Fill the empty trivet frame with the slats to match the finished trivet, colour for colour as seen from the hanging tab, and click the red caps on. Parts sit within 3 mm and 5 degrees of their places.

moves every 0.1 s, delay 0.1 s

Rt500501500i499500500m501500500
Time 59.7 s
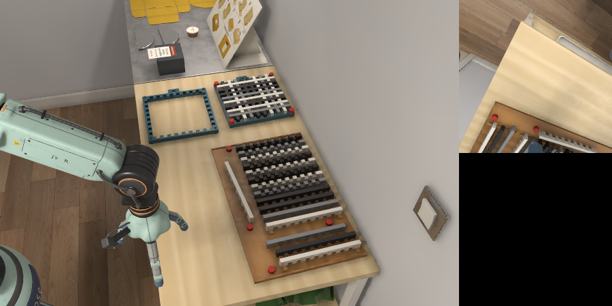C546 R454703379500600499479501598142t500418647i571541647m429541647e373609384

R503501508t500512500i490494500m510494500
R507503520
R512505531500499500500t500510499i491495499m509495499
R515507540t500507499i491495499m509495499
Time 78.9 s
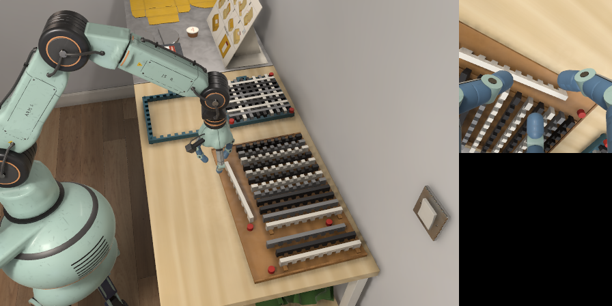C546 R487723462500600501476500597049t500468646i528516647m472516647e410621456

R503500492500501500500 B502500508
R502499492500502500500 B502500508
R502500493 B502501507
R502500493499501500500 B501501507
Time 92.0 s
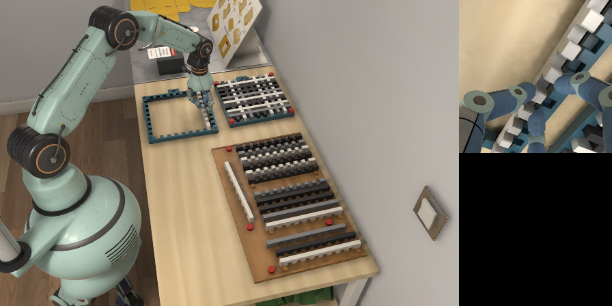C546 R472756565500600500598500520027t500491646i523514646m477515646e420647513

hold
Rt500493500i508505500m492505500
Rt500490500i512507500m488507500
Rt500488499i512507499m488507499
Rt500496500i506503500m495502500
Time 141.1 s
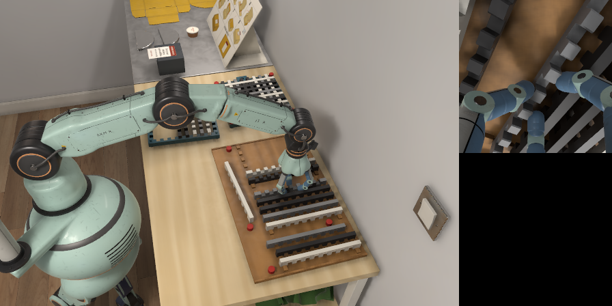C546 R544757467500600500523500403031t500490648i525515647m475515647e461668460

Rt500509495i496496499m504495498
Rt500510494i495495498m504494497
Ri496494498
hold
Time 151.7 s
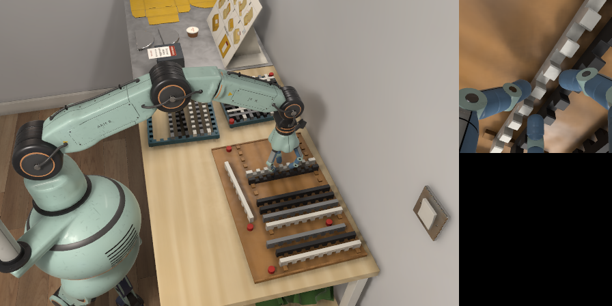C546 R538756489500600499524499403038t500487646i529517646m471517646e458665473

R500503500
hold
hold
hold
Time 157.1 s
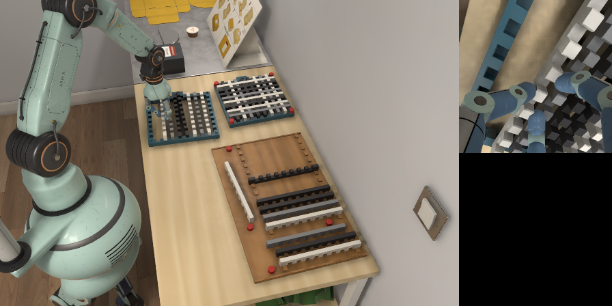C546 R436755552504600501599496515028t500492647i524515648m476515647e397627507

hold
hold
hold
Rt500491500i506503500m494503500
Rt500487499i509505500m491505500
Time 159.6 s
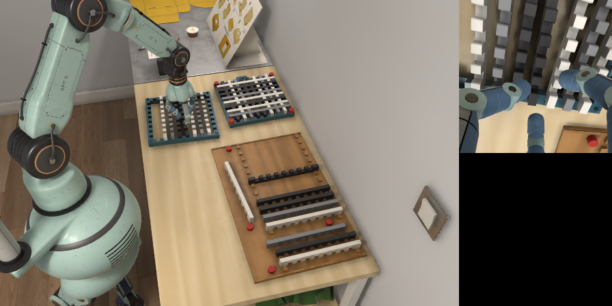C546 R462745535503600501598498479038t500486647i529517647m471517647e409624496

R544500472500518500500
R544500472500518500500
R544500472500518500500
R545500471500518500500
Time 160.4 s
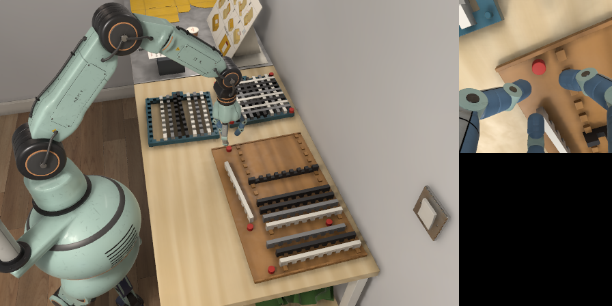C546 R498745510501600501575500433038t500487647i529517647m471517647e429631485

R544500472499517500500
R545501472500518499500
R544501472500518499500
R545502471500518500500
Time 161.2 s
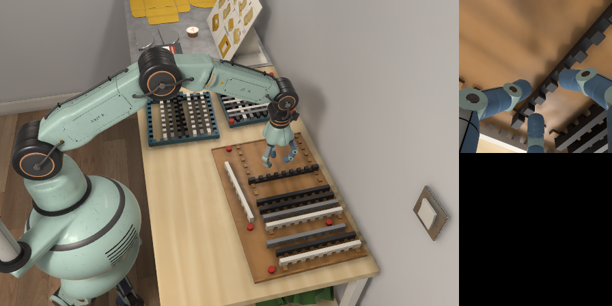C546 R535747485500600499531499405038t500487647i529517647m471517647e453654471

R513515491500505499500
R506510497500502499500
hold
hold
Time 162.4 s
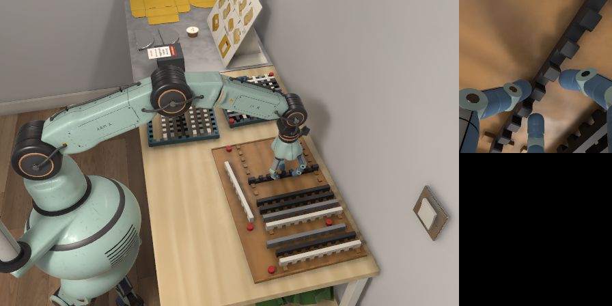C546 R540757481501600499524499403038t500487647i529517647m471517647e459665469

R500501500
hold
hold
Rt500505500i495498500m504497500
hold
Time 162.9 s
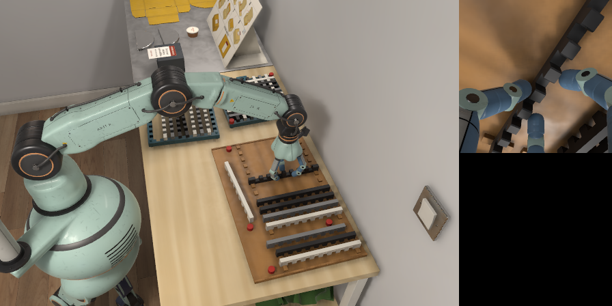C546 R540757481501600499524499403038t500487647i529517647m471517647e459666469

Ri496498500
Rt500504499i497498499m502498499
Rt500506498i497496499m503497498
Rt500508498i497495499m504496498
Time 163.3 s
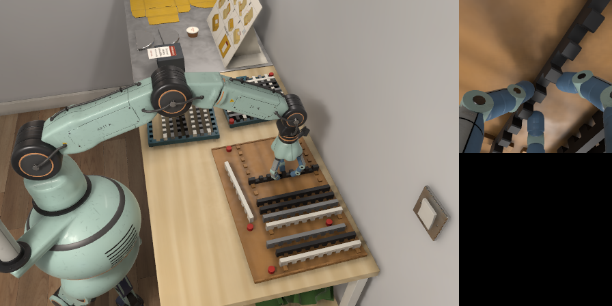C546 R540757481501600499524499403031t500490647i525516647m474515647e459666469

Rt500509497i496494499m505495498
Rt500509496i496493498m505495498
Rt500509495i496492498m505494498
hold
hold
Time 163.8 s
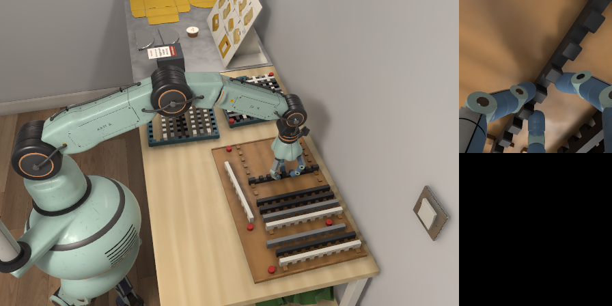C546 R540757482501600499524499403028t500492647i525515647m476515646e459666469

R500490500
R498480501
R490475506500497500500
R480475512500492500500
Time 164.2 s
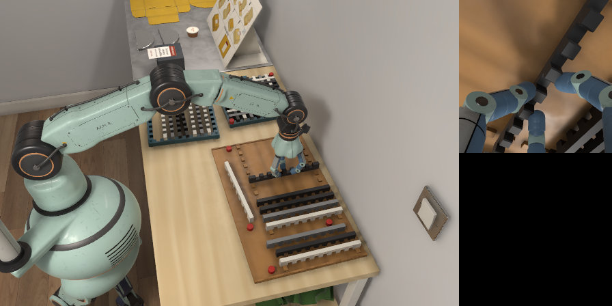C546 R540753482501600499524499403028t500492647i525515647m476515646e458663469

R468481519500488501500
R458489525500485501500
R455495527500483500500
R454497528500482500500
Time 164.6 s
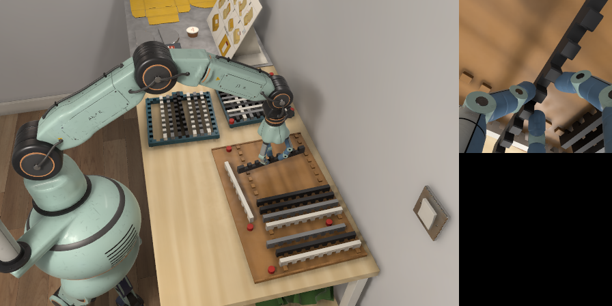C546 R528745489501600500539499408028t500492647i525515647m476515646e449648473

R455498527500483501500
R454500527500483501500
R455500527500483501500
R454500528500483501500
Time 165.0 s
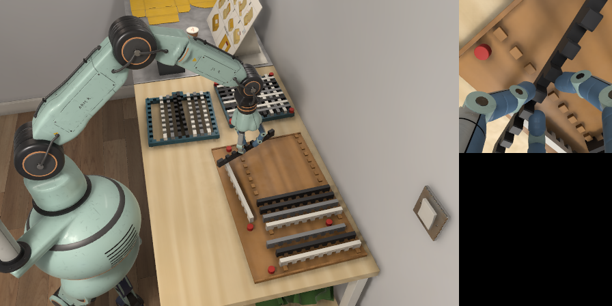C546 R508745502501600500562499422028t500492647i525514647m476515646e437636480

R454500528500483501500
R455500527500483500500
R455499527500483500500
R456499527500484501500
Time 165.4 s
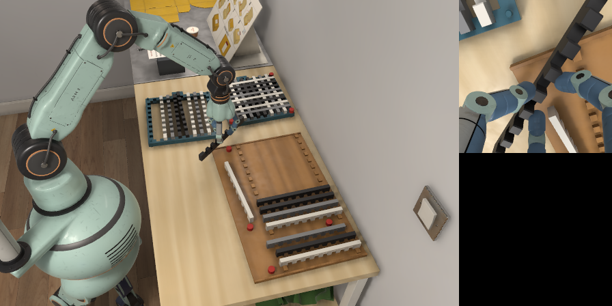C546 R488745515501600499580499441028t500492647i525514647m476515646e425628487

R456500527501483501500
R455500527501483501500
R454500527500483501500
R454500527500483500500
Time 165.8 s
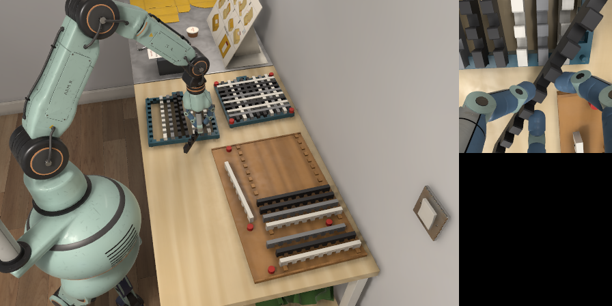C546 R469745527501600500593499463028t500492647i525514647m476515646e413624492

R454500527500483500500
R455501527500483501500
R456502527500483501500
R456504527500483501500
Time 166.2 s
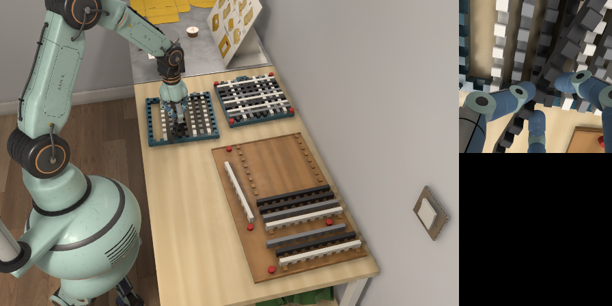C546 R449745539501600500599499488028t500492647i525514647m476515646e402622497

R459507525501484501500
R465510521501487501500
R479515512500492500500
R492519505
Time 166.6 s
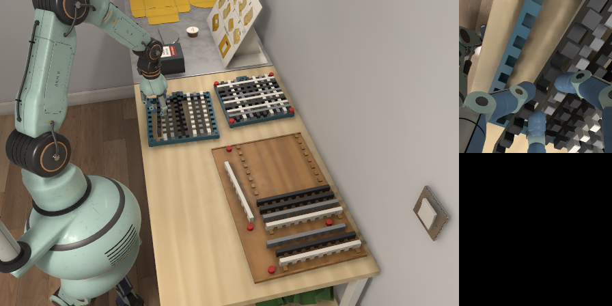C546 R432748550501600500599499511028t500492647i525514647m476515646e394622503

R499514501
R500504500501500501500
hold
hold
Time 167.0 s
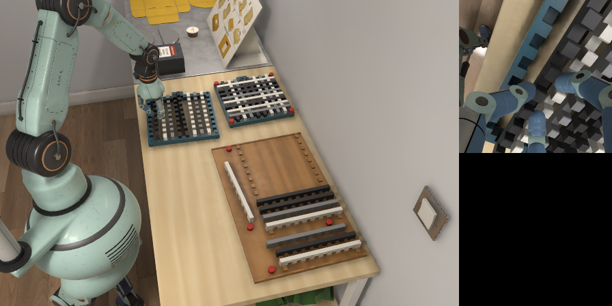C546 R429753552500600500599499514028t500492647i525514647m476515646e394625506

R500500500500501500500
hold
R500501500500501500500
R500503500
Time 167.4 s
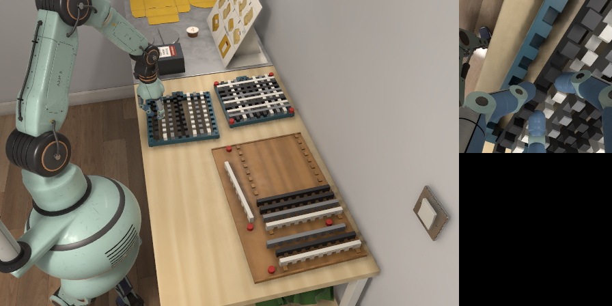C546 R429753551500600500599500513028t500492647i525514647m476515646e394625506

R500504500
R500504500
R500504500
R500504500
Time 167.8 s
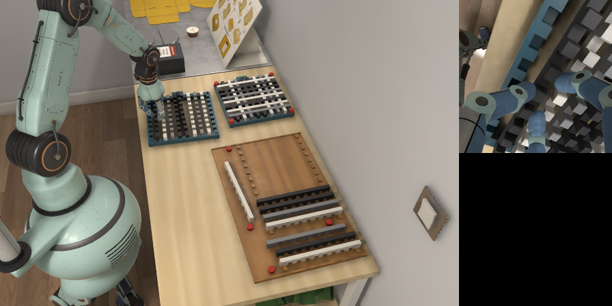C546 R429755551500600500599500513028t500492647i525514647m477516646e395626507

hold
hold
hold
Rt500491500i506503500m492505500
Rt500487499i509505500m488507499
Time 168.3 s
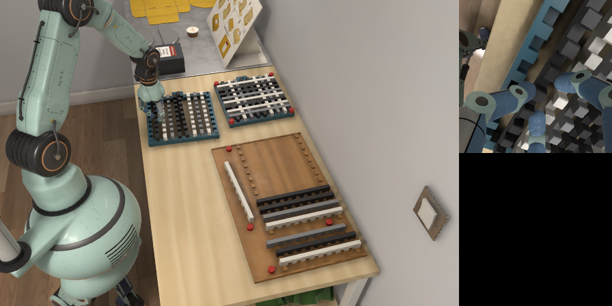C546 R429756551500600500599500513028t500491647i525514647m476516646e395626507

Rt500489498i511506500m488507499
Rt500495500i504503500m495503500
Rt500503501i497500500m502499501
Rt500506501i492498500m506497501
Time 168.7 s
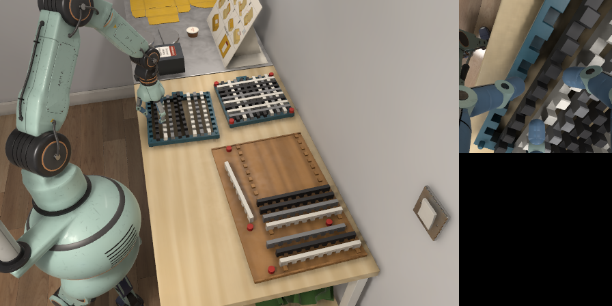C546 R429755551500600500599500513050t500480646i533518647m466521646e395626507

Ri488496500m508496501
Ri487495500m509496500
Ri498499500m503498500
Ri504501500m499500500
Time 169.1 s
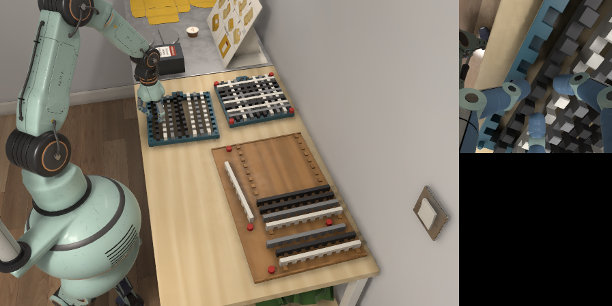C546 R429756551500600500599500513031t500486647i521514647m474517647e395626507

Ri507502500m497501500
hold
R500498500i504501500m498500500
R500489499
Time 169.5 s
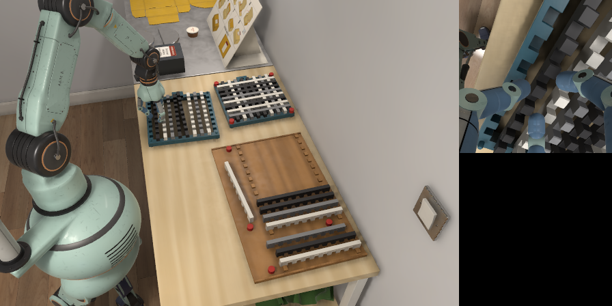C546 R429755551500600500599500513036t500486647i527516647m472517647e395626507

R503480496t500501500
R513479486500499500500
R524484474500498500500
R531489465500498500500
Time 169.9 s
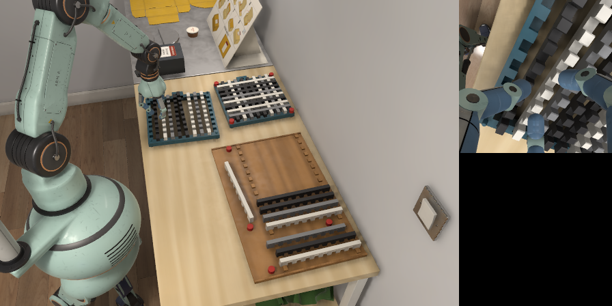C546 R433748547500600501599500514038t500487647i529516647m471517647e394622502

R533493462500498500500
R535496461499497500500
R535498461
R535499461499498499500
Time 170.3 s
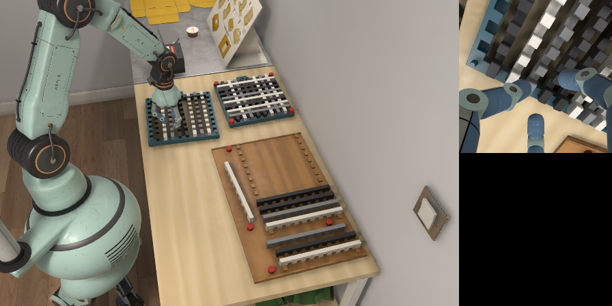C546 R447745530500600501598500517038t500487647i529516647m471517647e400619494

R534500461500497499500
R534501461500497500500
R534500461499498500500
R535500461499498499500
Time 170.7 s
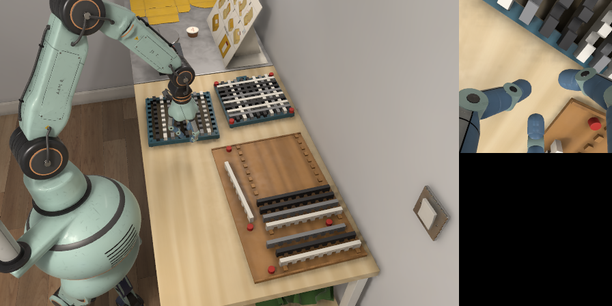C546 R462745513500600501598500521038t500487647i529516647m471517647e409618486

R535500462499497499500
R535500462499497499500
R535500460
R535500460500498500500
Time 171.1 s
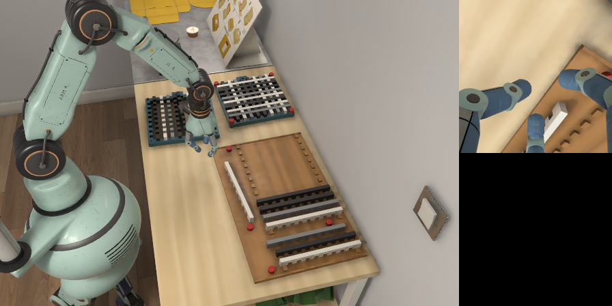C546 R477745495500600500597500525038t500487647i529516647m471517647e418620478

R534501462500497500500
R534502462499497499500
R534503461499498499500
R532505464500498499500
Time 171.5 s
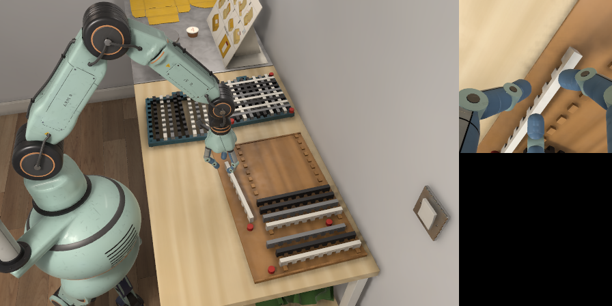C546 R492746478500600500596500529038t500487647i529516647m471517647e427623470

R528506469500498500500
R520511478
R510515489499499499500
R504510496
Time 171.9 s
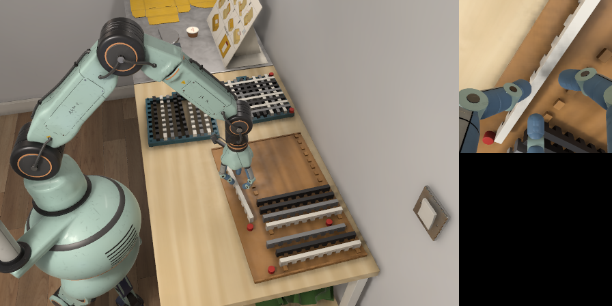C546 R502750465500600500595500531038t500487647i529516647m471517647e437630462

hold
hold
hold
R500506500
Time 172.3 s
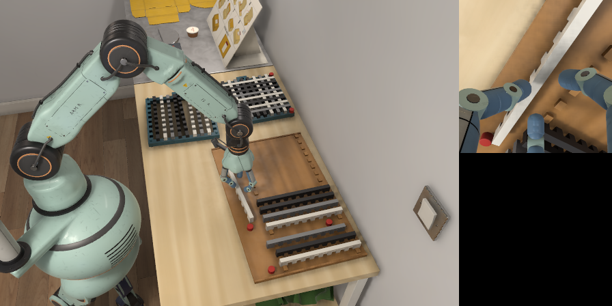C546 R503751465501600500595499531038t500487647i529516647m471517647e438630462

R500511500
R500512500
R500510500
R499507500
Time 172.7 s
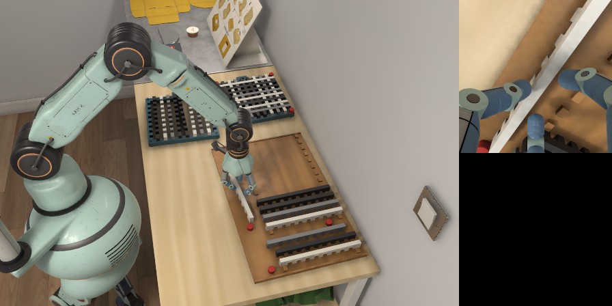C546 R503756465501600500595499531038t500487647i529516647m471517647e440633462

R499505500
R500503500
hold
hold
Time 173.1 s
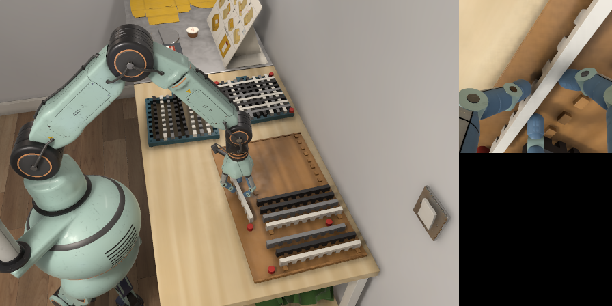C546 R502757465501600500595499531038t500487647i529516647m471517647e440633463

hold
Rt500505500i495498500m504497500
hold
hold
Rt500504499i497498499m503498500
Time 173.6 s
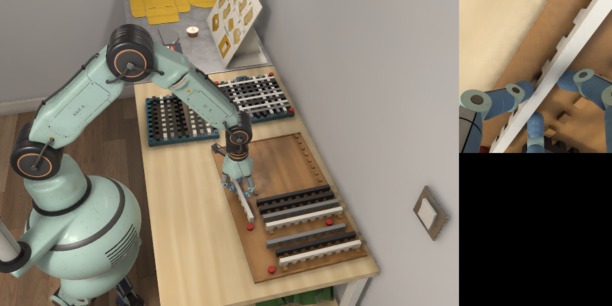C546 R503757465501600500595499531032t500490647i526516647m473516647e440633463

Rt500506498i497496498m504497499
Rt500508497i496495498m505496499
Rt500509496i497494497m505495498
Rt500509495m504494497
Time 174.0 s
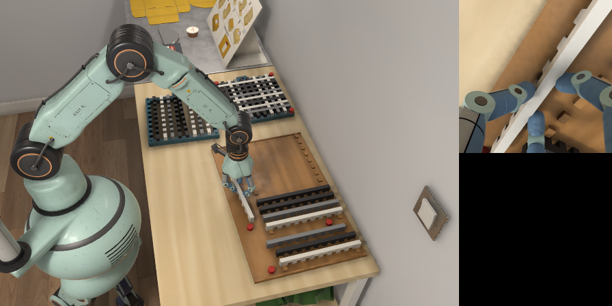C546 R503757465501600500595499531029t500491648i524515647m475515647e440633463

Rt500509494i497493497m504493497
hold
hold
hold
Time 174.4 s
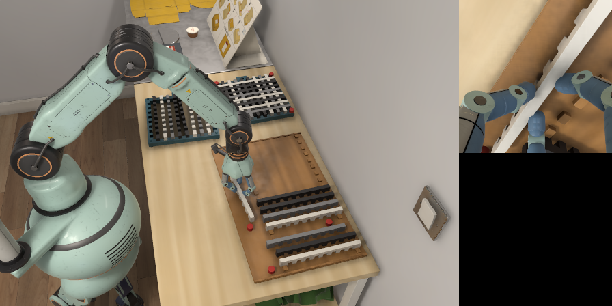C546 R503757465501600500595499531028t500492646i524515646m476515646e440633463

R500490500
R499479502
R494474511500497500500
R489475522500492500500
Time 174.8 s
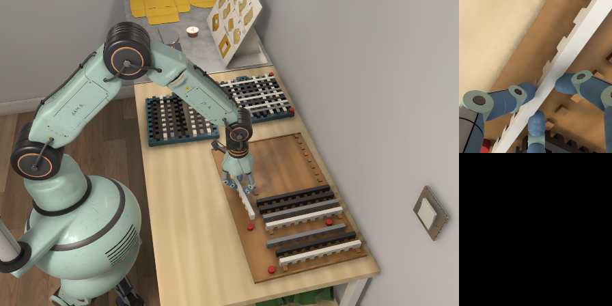C546 R502753465501600500595499531028t500491646i524514645m476515646e438631462

R483482535500487501500
R478490544500484501500
R476495548500483500500
R476497547500483500500
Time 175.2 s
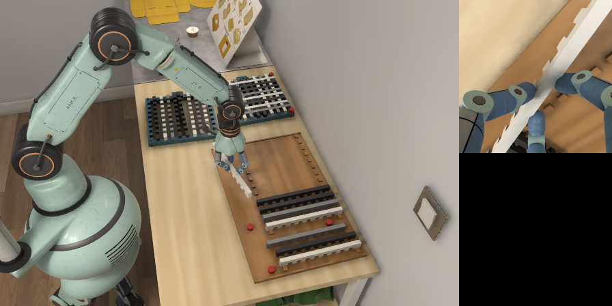C546 R496745480501600500588500547028t500491646i524514645m476515646e430626469

R475499548500482500500
R476500549500482500500
R476500548501483501500
R476500547501483501500
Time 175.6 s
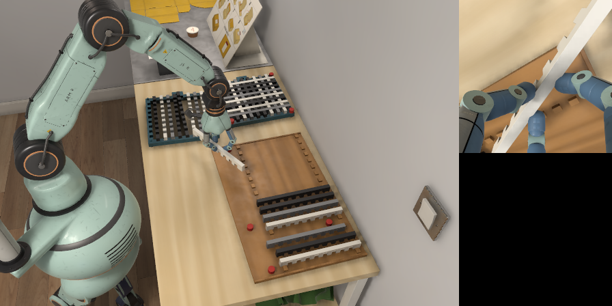C546 R486744501501600499573500569028t500491646i524514645m476515646e423624480

R476500548500482500500
R477500548500482500500
R476500548501483501500
R476500547501483501500
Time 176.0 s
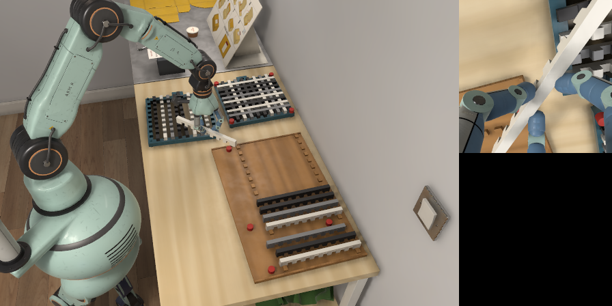C546 R475744522501600499552500586028t500491646i524514645m476515646e417625490

R477500547501483500500
R476500547501483500500
R475500549500482500500
R476501549500482500500
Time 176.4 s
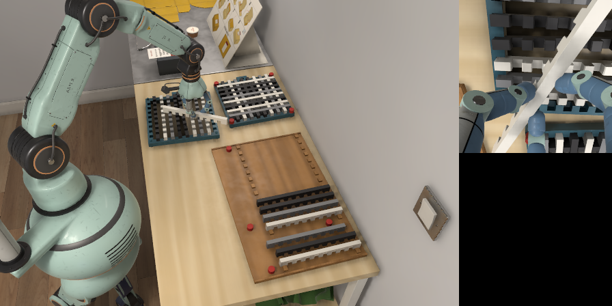C546 R465744543501600500528500596028t500491646i524514645m476515646e412628500

R477502547501483501500
R477503547501483501500
R478504544501484500500
R480506540501485500500
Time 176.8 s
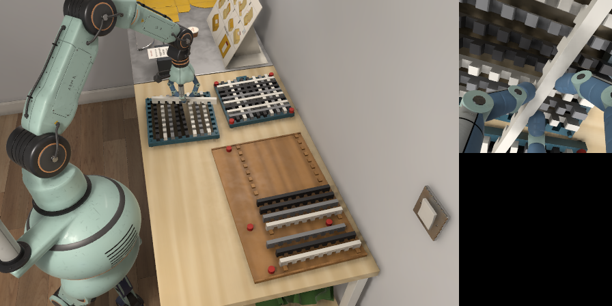C546 R455745564500600500502500600028t500491646i524514645m476515646e408634510

R486511527501490500500
R494516513500495500500
R498511505
hold
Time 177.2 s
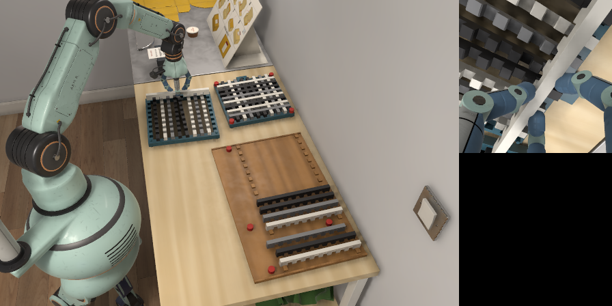C546 R449750577501600500486501599028t500491646i524514645m476515646e406641517

hold
hold
R501501499
R501502499501501500500
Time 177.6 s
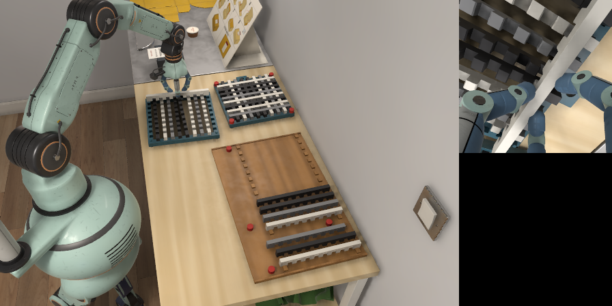C546 R449751577501600500486500599028t500491646i524514645m476515646e406642517

R500504499
R500506500
R500507500
R500508500t500501501i500500502m499499501
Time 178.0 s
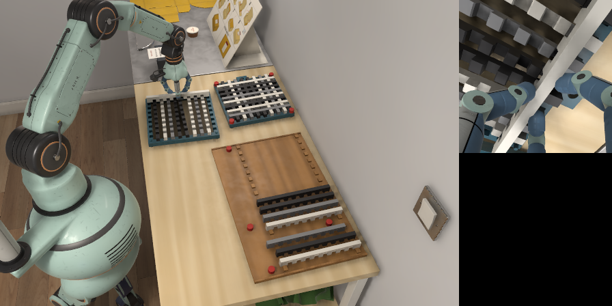C546 R449752577501600501487499599027t500492646i524514645m476515646e406642518

R500510501i501499503m498498501
R500512501t500500502i501498503m497496501
R500513501t500500503i501495502m497493501
Ri500493500m497491501
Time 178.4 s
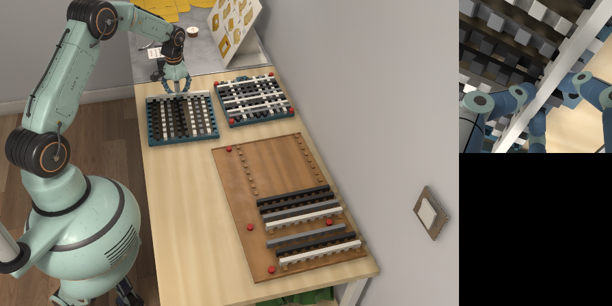C546 R449752577501600501487499599029t500493646i525517648m475517647e406642518

Rt500498503i499491497m498489499
hold
R500514501
R500511501
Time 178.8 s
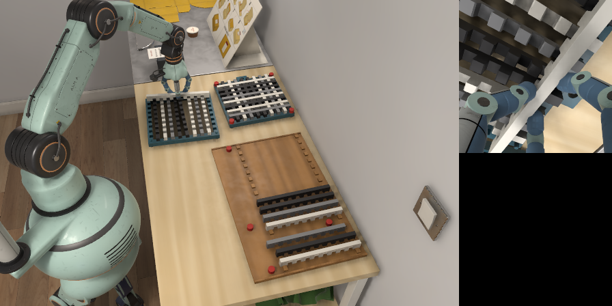C546 R449752577501600501487500599029t500492648i525516648m474514648e406642518

R500508501
R500507500
hold
hold
